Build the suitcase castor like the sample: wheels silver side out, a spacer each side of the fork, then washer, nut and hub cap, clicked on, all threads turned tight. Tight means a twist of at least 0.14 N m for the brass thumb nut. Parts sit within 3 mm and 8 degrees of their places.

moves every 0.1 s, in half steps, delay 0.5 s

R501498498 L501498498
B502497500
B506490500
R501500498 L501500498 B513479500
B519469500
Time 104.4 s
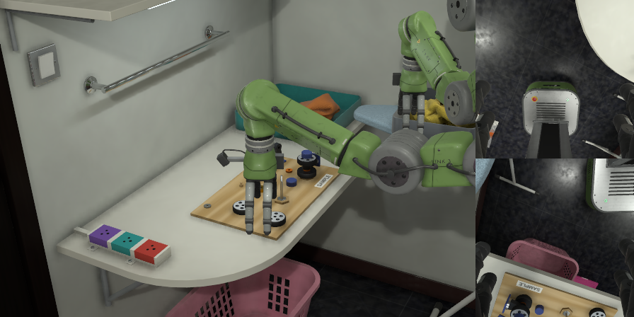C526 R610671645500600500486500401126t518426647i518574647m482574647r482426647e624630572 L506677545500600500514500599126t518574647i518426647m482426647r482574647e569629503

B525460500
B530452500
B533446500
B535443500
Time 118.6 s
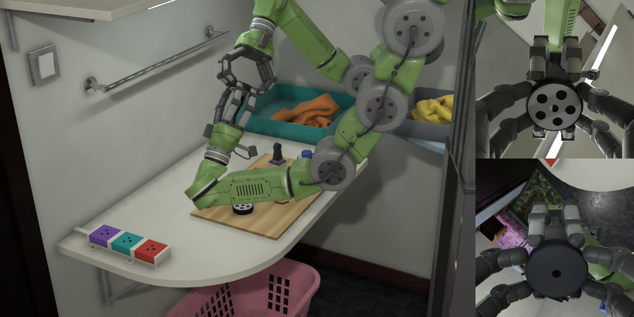C526 R497629605464573442585552513047t518470631i518533631m482534632r482470631e575637641 L497630605536427558461545581042t519528646i518470646m482471646r482530646e546653551

Rm500487496 Li502525492m502525492r502475492
Li502525492m502525492r502475492
Li502525492m502525492r502475492
Ri500487496 Lt499491498i501514497m501514497r501486497
L502500497t500499500i500501500m500501500r500499500
L502502497t500501500i500499500m500499500r500501500
Lt500501500i500499500m500499500r500501500
R506492505 L499506494t500501500i500499500m500498500r500501500
R512480514 L494516485t500502500i500498500m500498500r500502500
R513484526499506494500 L482522468500496500500t500508500i500492500m500493500r500507500
R507508536500518484500 L470520448500490500500i500493500
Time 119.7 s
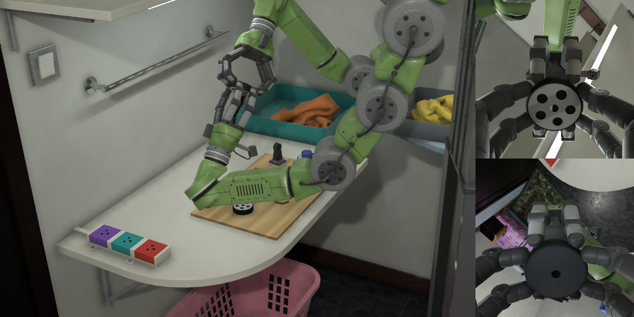C526 R497629605464573442584552513044t518470631i518531631m482531631r482471630e575637641 L497630605536427558461545581045t519530647i518469647m482470647r482531647e546653551

R501538541500530474500 L458514424500480500500m500495500
R495570539500540467500 L451506400500472500500i500499500r500502500
R491590537501546463500 L452500383500466503500
R493596535501550463500 L457498377500464503500
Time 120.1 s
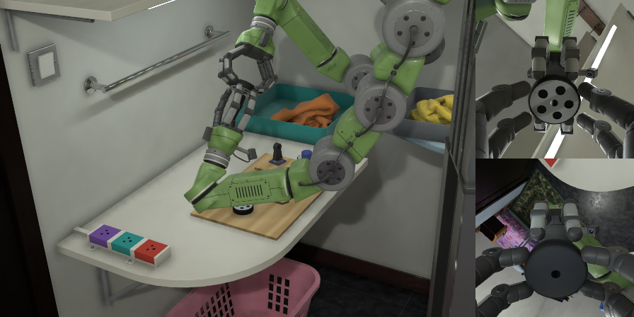C526 R498628607464573442584552513044t519470631i518531631m482531631r482471630e575636641 L496632603536427558461545581048t519531647i518467647m482467647r482533647e545653551

R499598537503552464500 L464498372502462501500
R507600539505552465500e520518498 L474498372501462498500
R513598541506550467500e520512498 L482496371501464498500
R518598542508552468500 L492498369500464500500
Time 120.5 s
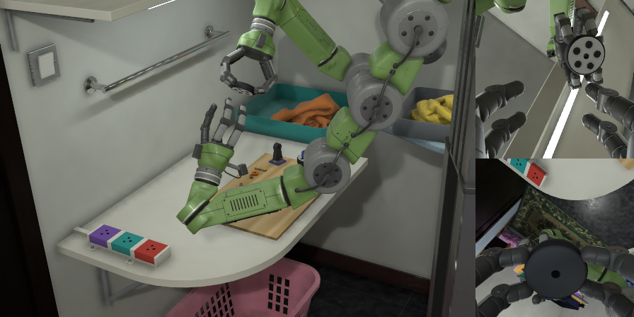C526 R497635615465578448593537495044t519470631i518531631m482531631r482471630e577636642 L487636588528427562451545575061t519538647i518461647m482461647r482539647e541652545

R522598543510552467500 L500498368502462501500
R528596545512552469500 L507498368502462501500
R534596544515552471500 L516498370502464501500
R540594547515552474500 L525498372503464500500
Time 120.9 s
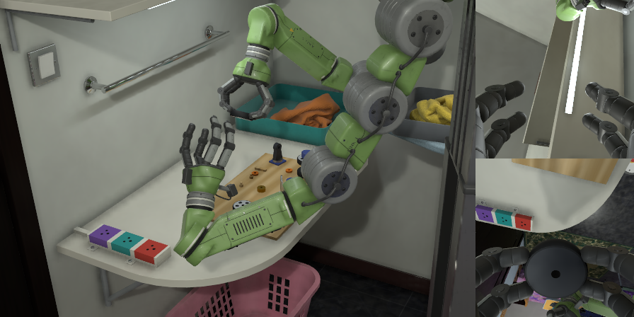C526 R497656623471588461591513461044t519470631i518531631m482531631r482471630e581641642 L478636562511427568432545559061t519539647i518461647m482461647r482539647e542651535

R544586545516550477500 L533496378503464500500
R543574542516546480500 L540496389500466500500
R540564534515538481500 L540496404500470500500
R533554529514530486500 L538498420502476501500
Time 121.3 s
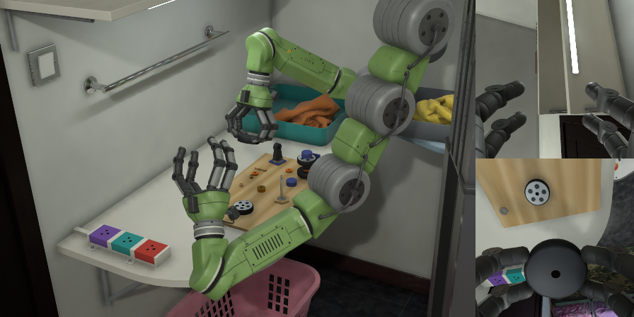C526 R502680634483596478568496427044t519470631i518531631m482531631r482471630e586646642 L477636531490427568418545536061t519539647i518461647m482461647r482539647e546651522

R524544521510522490500 L531498438502480501500
R514536511 L526498454502484501500
R506526505501504498500 L518498471500490500500
R503512502 L510498487
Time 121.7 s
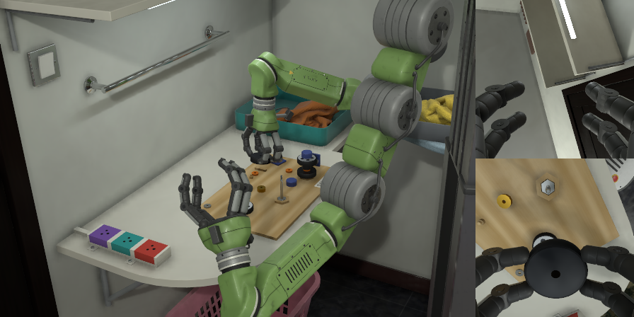C526 R510695642493599492541495409044t519470631i518531631m482531631r482471630e590649641 L483636508475427564412545517061t519539647i518461647m482461647r482539647e551651516

hold
hold
hold
R502500501
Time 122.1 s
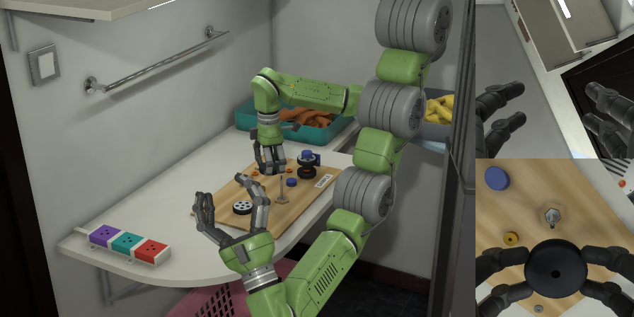C526 R515706647500600499525499403044t519470631i518531631m482531631r482471630e592651641 L489636493465427559411545502061t519539647i518461647m482461647r482539647e556651512

R502500504 L502498504
hold
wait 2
R513498503 L503498502
R525500507t500507497m500488497
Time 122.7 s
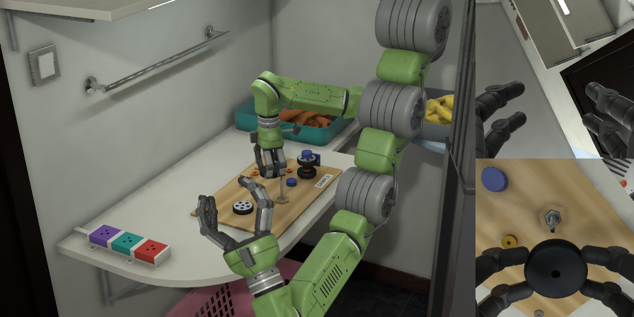C526 R515707647500600500525500403044t519470631i518531631m482531631r482471630e592651641 L490636492464427558411545502061t519539647i518461647m482461647r482539647e556651511

R537500511502500501500
R538502513
R530510511
R518516506
R508518503
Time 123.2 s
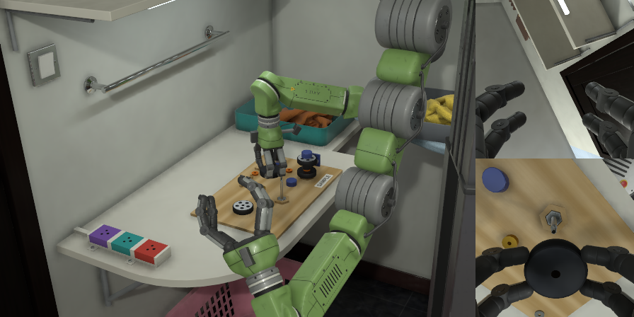C526 R516707647500600500525500403044t519470631i518531631m482531631r482471630e594651641 L490636492465427558411545502061t519539647i518461647m482461647r482539647e556651511

R502518501
R502520501
R502522501
R503530502
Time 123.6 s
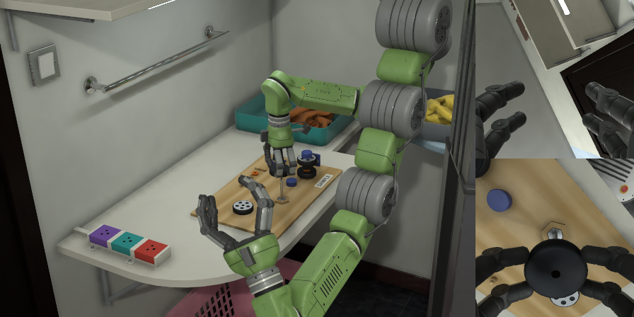C526 R523709649499600500525500403044t519470631i518531631m482531632r482471630e600651640 L490636492465427558411545502061t519539647i518461647m482461647r482539647e556651511

R502536501500500500500
R502542501
R502544501
R503542502
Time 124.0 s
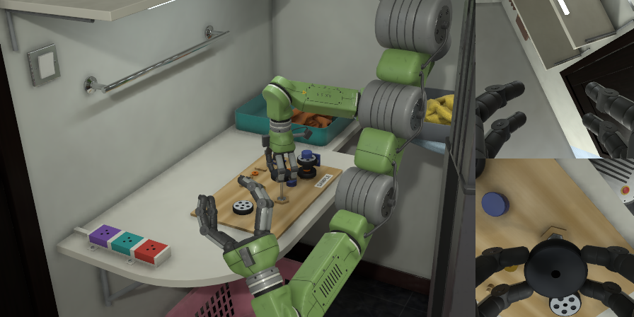C526 R523712649500600500525500403044t519470631i518531631m482531632r482471630e600652640 L490636492464427558411545502061t519539647i518461647m482461647r482539647e556651511

R503536502
R502526501
R502516501
R502508501
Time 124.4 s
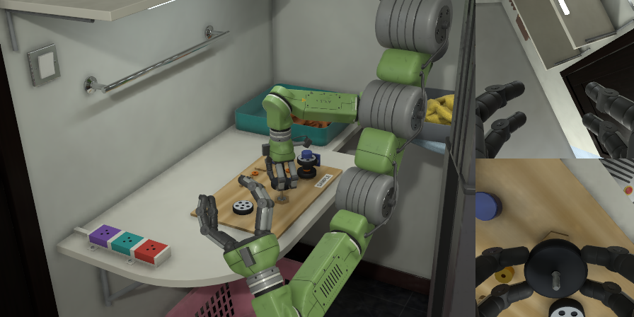C526 R523721649500600500525500403044t519470631i518531631m482531632r482471630e599654640 L490636492465427558411545502061t519539647i518461647m482461647r482539647e556651511

hold
hold
Rt500506497i500491498m500491498r500510496
R502498501t500502499i500497499m500497499r500504499
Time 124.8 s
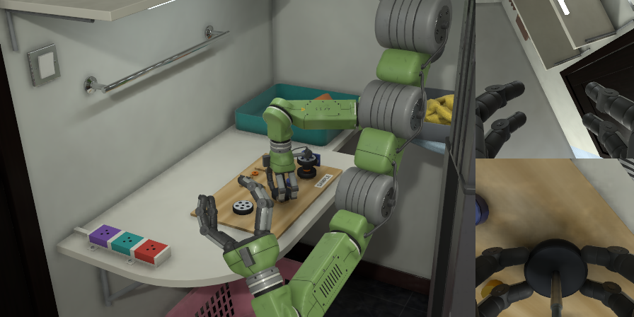C526 R523728649500600500525500403044t519470631i518531631m482531632r482471630e599655640 L490636492465427558411545502061t519539647i518461647m482461647r482539647e556651511

Rt500499500i500501500m500500501r500499500
R503494502t500498500m500501502
R504480501t500498500i500502501m500501503r500498500
R503464500t500497501i500502503m500502504r500498501
R500440503t500497502i500504504m500503505r500496503
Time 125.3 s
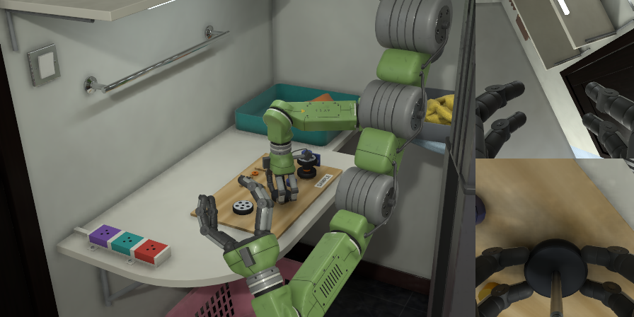C526 R523729649500600500525500403044t519470631i518531631m482531632r482471630e599655640 L490636492465427558411545502061t519539647i518461647m482461647r482539647e556651511

R499422507t500497503i500502503m500502503r500496504
R487416526t500499502i500500501m500500499
R474430549m500499497
R462470574m500499497
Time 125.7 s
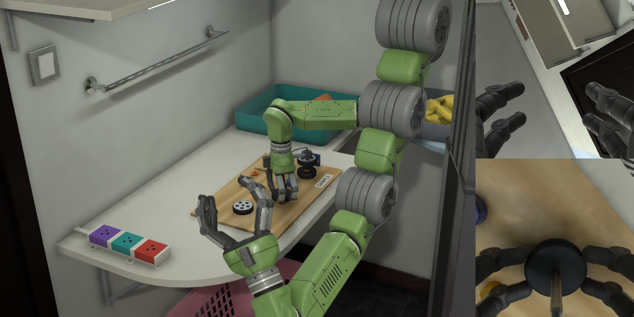C526 R523727649500600500525500403048t519468631i518533631m482533634r482469630e599655640 L490636492465427558411545502061t519539647i518461647m482461647r482539647e556651511

R455512589
R451538594
R452544592
R455544589
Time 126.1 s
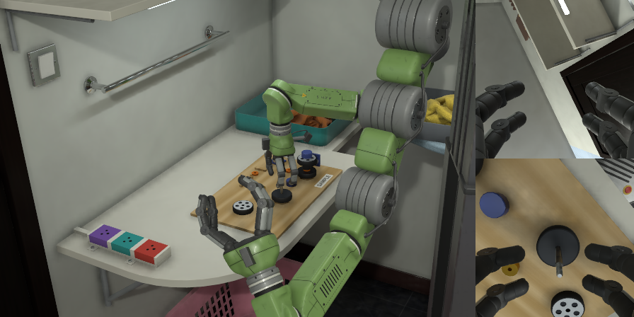C526 R522712651499600500525501403054t519465634i518536635m482536638r482465634e599652640 L490636492465427558411545502061t519539647i518461647m482461647r482539647e556651512

R460542583
R464536571
R471530559
R481524541
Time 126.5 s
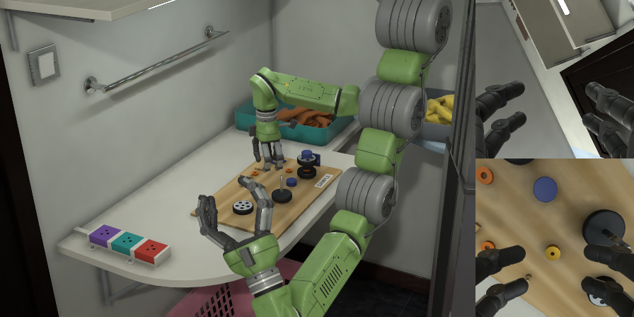C526 R513712668500600500525500403053t519466634i518535635m482534635r482465635e586652644 L490636492464427558411545502061t519539647i518461647m482461647r482539647e556651511

R490522523
hold
R502504501
hold
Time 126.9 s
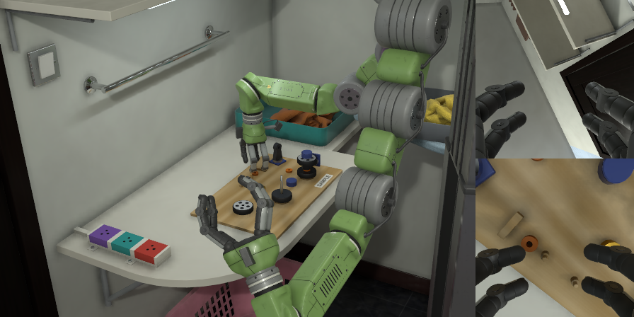C526 R504721685501600499525499403053t519466634i518535635m482534635r482465635e573651652 L490636492464427558411545502061t519539647i518461647m482461647r482539647e556651512

hold
R500504500t500501498i500497496m500498496r500503496
R500508500t500504497i500495496m500496496r500505496
R500510500t500504497m500496497r500505497
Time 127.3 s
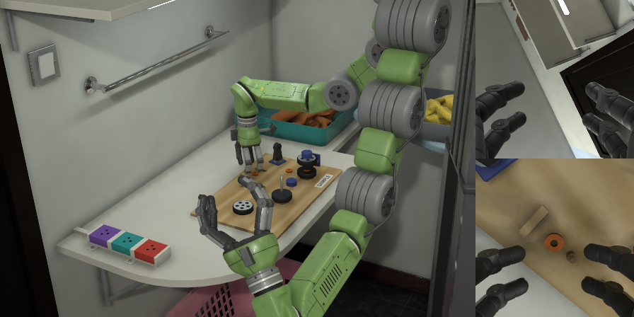C526 R500725691500600500525500403053t519466634i518535635m482534635r482465635e568650655 L490636492465427558411545502061t519539647i518461647m482461647r482539647e556651512

R502512501i500496499m500496499r500504499
R502512501i500496499m500495499r500505499
R503510500t500502500i500494500m500495500r500505500
R501510498i500495500m500495500r500505500
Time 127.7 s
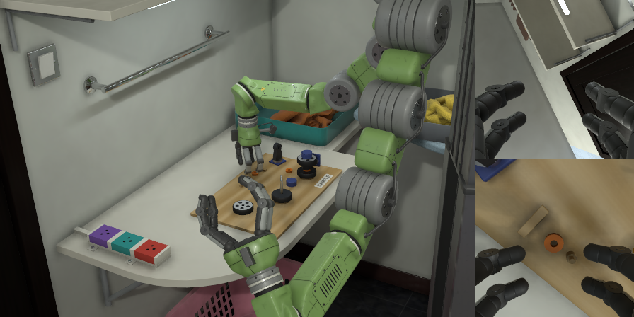C526 R500725691500600500525500403052t519466634i518534634m482534634r482466634e568650655 L490636492465427558411545502061t519539647i518461647m482461647r482539647e556651512

R500512500t500506500i500495500m500495500r500505500
R502510501i500495500m500495500r500505500
R503506502t500504500i500495500m500495500r500505500
R502504501t500503500i500495500m500495500r500505500
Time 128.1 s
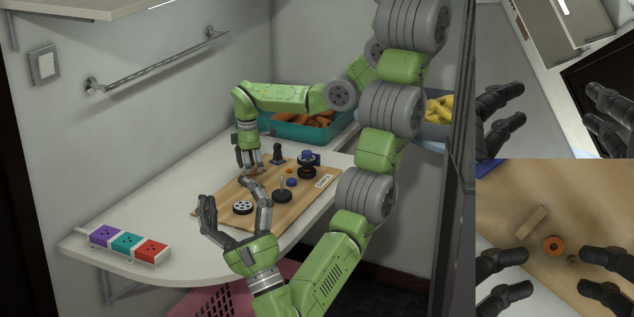C526 R500728690500600500525500403043t519470631i518529631m482529631r482471631e568651655 L490636492465427558411545502061t519539647i518461647m482461647r482539647e556651512

R502504501t500503500i500495500m500495500r500505500
Rt500504500i500495500m500495500r500505500
Rt500504500i500495500m500495500r500505500
Rt500505500i500495500m500495500r500505500
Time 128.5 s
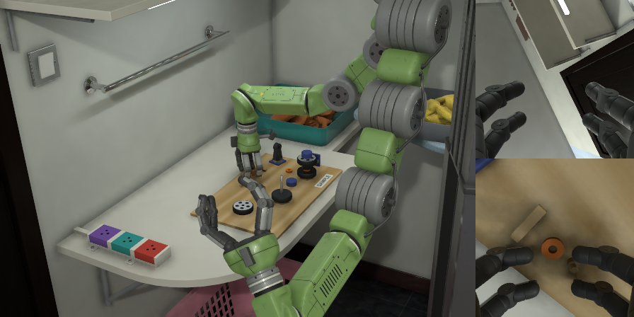C526 R500730690500600500525500403032t519475631i518523631m482523631r482477630e567651655 L490636492465427558411545502061t519539647i518461647m482461647r482539647e556651512

Rt500505500i500495500m500495500r500505500
Rt500500499i500499500m500495500r500505500
Rt500499499m500495500r500505500
Ri500500499m500495500r500505500
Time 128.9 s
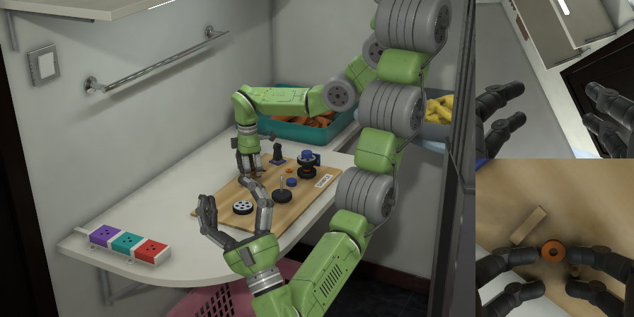C526 R500731690500600500525500403022t519479631i518517631m482517631r482483631e567651655 L490636492465427558411545502061t519539647i518461647m482461647r482539647e556651512

Rm500495500r500505500
Rt500504500i500497499m500498499r500502499
Rt500506499i500493498m500496497r500504497
Rt500506498i500493497m500495496
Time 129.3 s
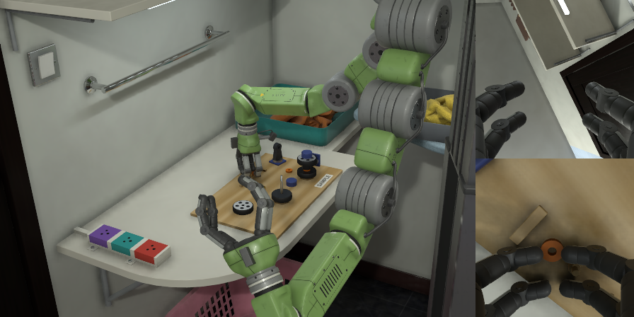C526 R500731690500600500525500403015t519482631i518514631m482510631r482490631e567651655 L490636492465427558411545502061t519539647i518461647m482461647r482539647e556651512

R503498500i500492496r500505497
R503484500t500506497m500495497
R502466497500496500500
R510450477500488500500
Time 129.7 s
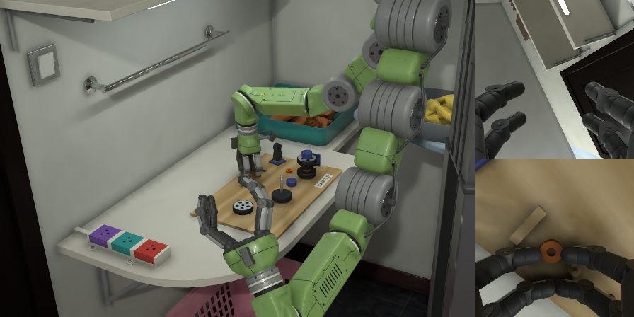C526 R500731690500600500525500403014t519483630i518513631m482507631r482493631e567651655 L490636492465427558411545502061t519539647i518461647m482461647r482539647e556651512

R520444452500482500500
R530448424500474500500
R536458406498468499500
R541464397498464499500
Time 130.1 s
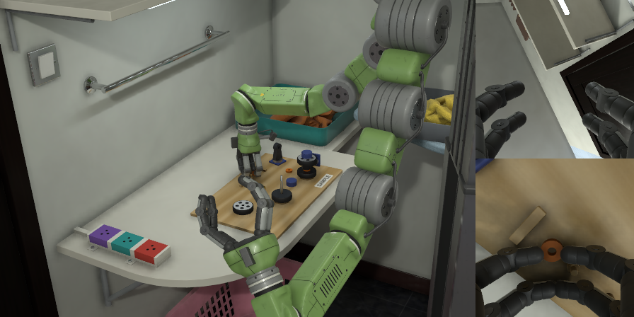C526 R500730690500600500525500403014t519483631i518513631m482506630r482494630e567651655 L490636492465427558411545502061t519539647i518461647m482461647r482539647e556651512

R541466397498464499500
R538468400498466499500
R536470406498470499500
R532474418498476499500
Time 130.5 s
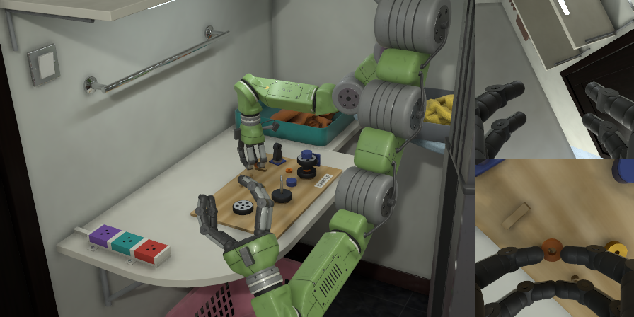C526 R505718679500600501539501408014t519483631i518513631m482506630r482494630e578652647 L490636492465427558411545502061t519539647i518461647m482461647r482539647e556651512

R527480434497482500500
R520488452497488500500
R514496470498494499500
R507500485
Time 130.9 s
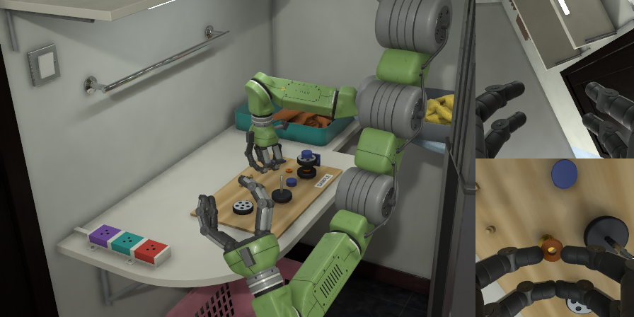C526 R512711658500600501561501420014t519483631i518513631m482506630r482494630e590651642 L490636492465427558411545502061t519539647i518461647m482461647r482539647e556651511

R504500495
hold
hold
R511502509
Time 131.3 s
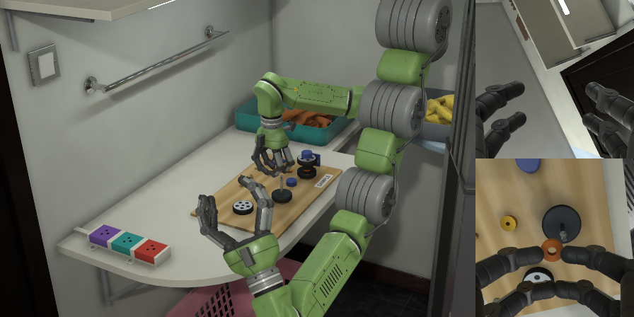C526 R517708646499600501569501428014t519483631i518513631m482506630r482494630e594651641 L490636492465427558411545502061t519539647i518461647m482461647r482539647e556651512

R519506515
R516512512
R508516506
R502518504
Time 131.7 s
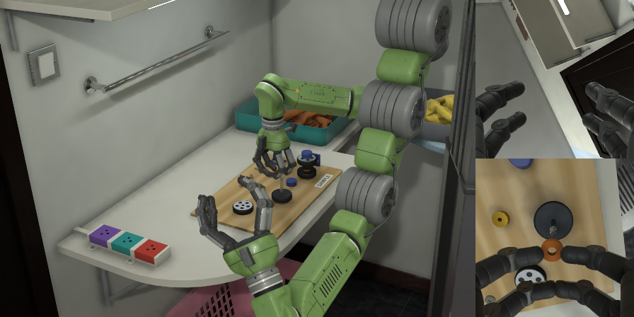C526 R518707643500600501570500428014t519483631i518513631m482506630r482494630e594651641 L490636492465427558411545502061t519539647i518461647m482461647r482539647e556651511

R500518503
R502522501
R503526500
R504532501
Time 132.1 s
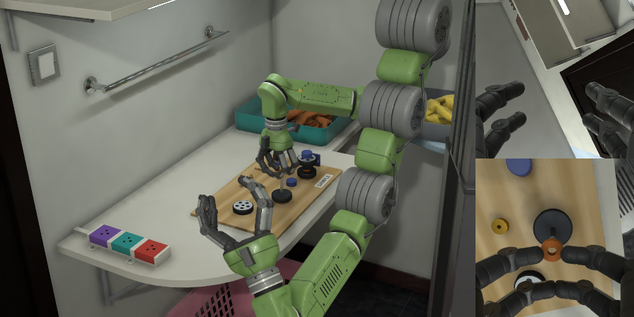C526 R520709645500600500570500428014t519483631i518513631m482506630r482494630e597651641 L490636492465427558411545502061t519539647i518461647m482461647r482539647e556651512

R503538502
R502538501
R502534501
R502526501
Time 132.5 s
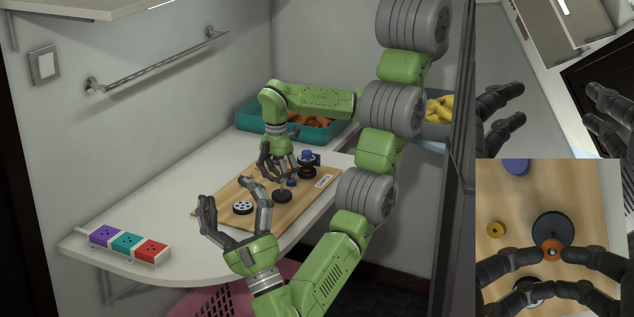C526 R520714645500600500570500428014t519483631i518513631m482506630r482494630e597652641 L490636492464427558411545502061t519539647i518461647m482461647r482539647e556651512

R502518501
R502510501
hold
hold
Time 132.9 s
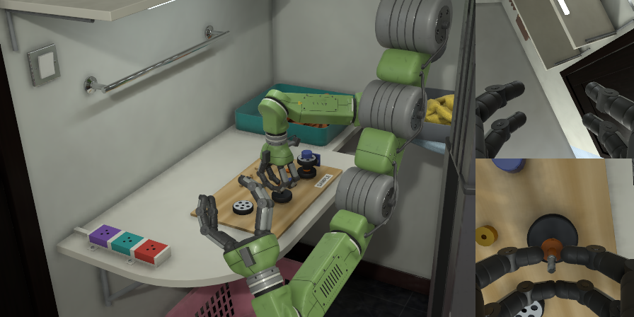C526 R520722645500600500570500428014t519483631i518513631m482506630r482494630e597654641 L490636492465427558411545502061t519539647i518461647m482461647r482539647e556651512

hold
Rt500504498i500494497m500496498r500504498
R503498502t500501499i500498499m500499499r500501499
Rt500499500i500501500m500501500r500499500
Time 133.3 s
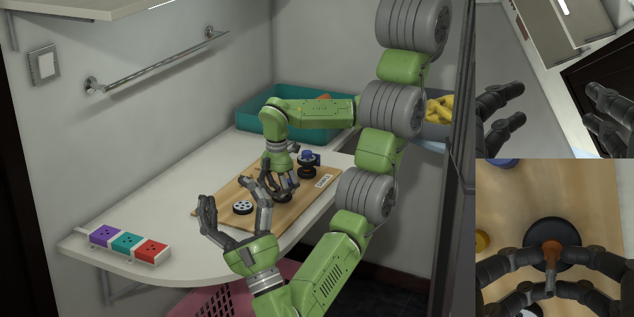C526 R520725645500600500570500428014t519483631i518513631m482506630r482494630e596654641 L490636492465427558411545502061t519539647i518461647m482461647r482539647e556651511

R502494501t500498500m500501500r500499500
R502482501t500498500i500503500m500502500r500498500
R503468502500506500500t500495500i500506500m500510500r500489500
R504448511500518500500t500491500i500511500m500516501r500484501
R507434523499530502500t500487501i500515500m500520501r500480501
R516440554500546500500m500516500r500484500
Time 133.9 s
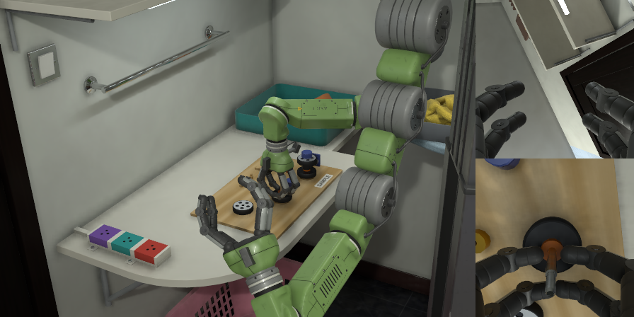C526 R520725646500600500570500428014t519483631i518513631m482507630r482493630e597654641 L490636492465427558411545502061t519539647i518461647m482461647r482539647e556651511

R525456581498558499500m500510500
R528474596498564499500t500499500i500503499e498488496
R527492595500564500500
R524522580501560498500t500501499
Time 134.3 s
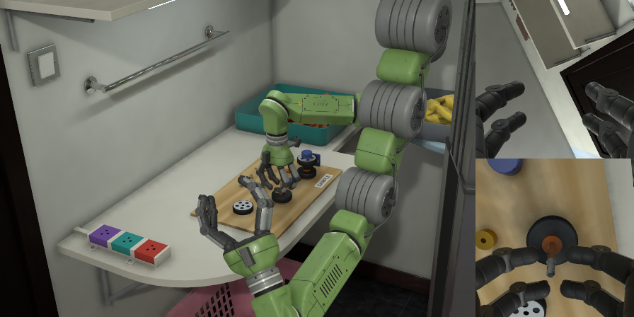C526 R520716647500600500563500423030t519475631i518522631m482519631r482481631e598652641 L490636492465427558411545502061t519539647i518461647m482461647r482539647e556651511

R517550559501552498500
R511564534501540498500
R504560514500530500500
R503546502502518501500
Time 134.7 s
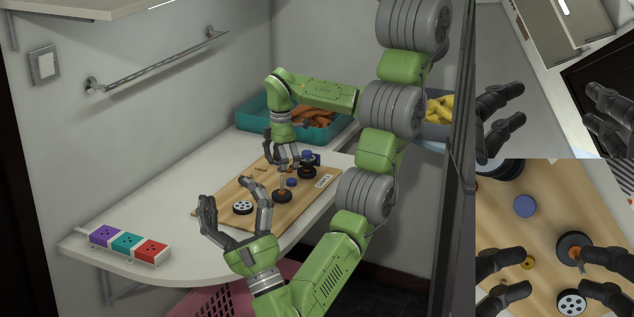C526 R524708660499600499532499405047t519467632i518531631m482531631r482469630e598651640 L490636492465427558411545502061t519539647i518461647m482461647r482539647e556651511

R503530500502510501500
R503516500
hold
hold
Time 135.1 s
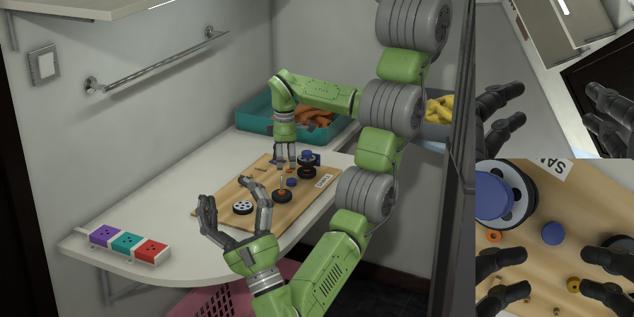C526 R527717673500600499495499400047t519468631i518531630m482531631r482468630e597653640 L490636492464427558411545502061t519539647i518461647m482461647r482539647e555650511

hold
R502510501t500504500i500495500m500495500r500505500
R502522501
R502528501i500495500m500495500r500505500
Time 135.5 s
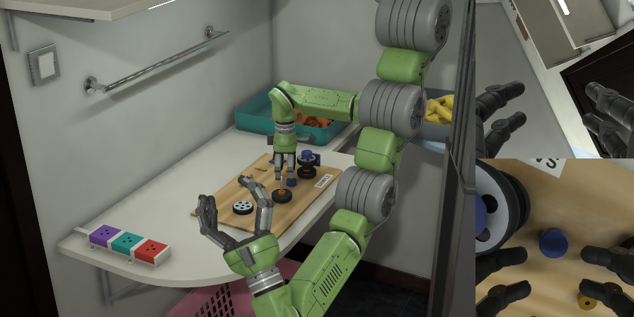C526 R528724673500600499486499401047t519468631i518531630m482531631r482468630e597654640 L490636492465427558411545502061t519539647i518461647m482461647r482539647e556650511

R502526501t500505500i500495500m500495500r500505500
R502522501i500495500m500495500r500505500
R502516501i500495500m500495500r500505500
Rt500503499i500495500m500495500r500505500
R503502500t500498499i500500501m500495500r500505500
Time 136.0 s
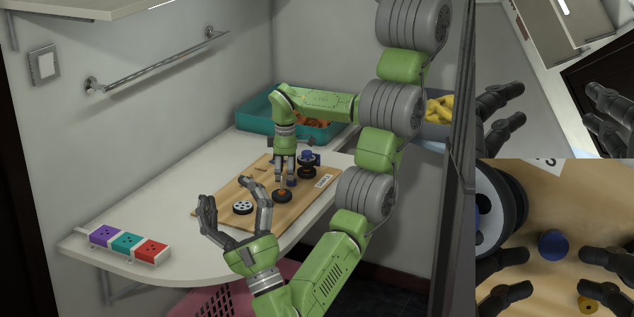C526 R527726673500600500486499401041t519471631i518528630m482528631r482472630e596655640 L490636492465427558411545502061t519539647i518461647m482461647r482539647e556650511

Ri500501500m500495500r500505500
Rt500498500m500495500r500505500
Rm500495500r500505501
Rm500495500r500505500
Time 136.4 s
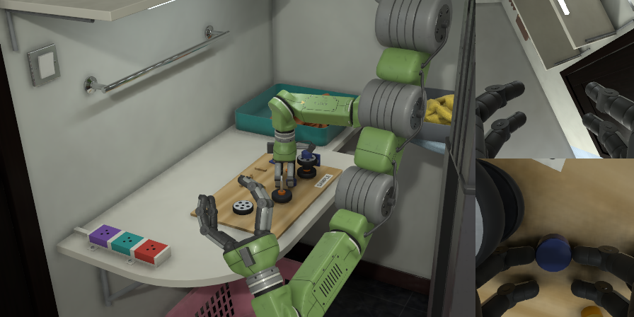C526 R527731673500600500486500401030t519476631i518522630m482522631r482478630e596655640 L490636492465427558411545502061t519539647i518461647m482461647r482539647e556650511

Rm500495500r500505500
Rm500495500r500505500
Rm500495500r500505500
Rm500495500r500505500
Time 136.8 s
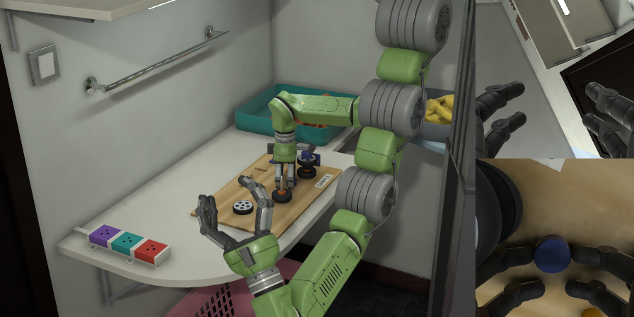C526 R527731673500600500486500401033t519474630i518523631m482516631r482484630e596655640 L490636492465427558411545502061t519539647i518461647m482461647r482539647e556650511

Rm500495500r500505500
Rt500508498i500495498m500496497r500504497
Rt500515495i500485493m500487491r500512491
Rt500505500i500499500m500499499r500501499
